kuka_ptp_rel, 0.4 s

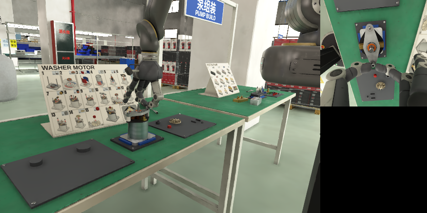R joints -9 40 -18 115 17 32 -8, 543 -48 123, 1 0 -100, 89 -45 1, 8, tips 0 -17 158, 30 112 167, 0 14 160, -30 112 167. Torso joints 879. Base. Camera 184 688 328, 37 -90 -24, -92 -39 5

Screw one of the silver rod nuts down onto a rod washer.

PTP_REL {A1 8.83, A2 -1.13, A3 10.49, A4 -0.09, A5 -14.29, A6 -1.62, A7 -33.90}
GRIP(0.0)
SET_thumb({thumb_x 0.0, thumb_y 5.6, thumb_z -0.1})
SET_index({index_x 0.0, index_y 5.0, index_z -4.2})
SET_middle({middle_x 0.0, middle_y -4.8, middle_z 0.1})
SET_ring({ring_x 0.0, ring_y 5.7, ring_z -5.1})
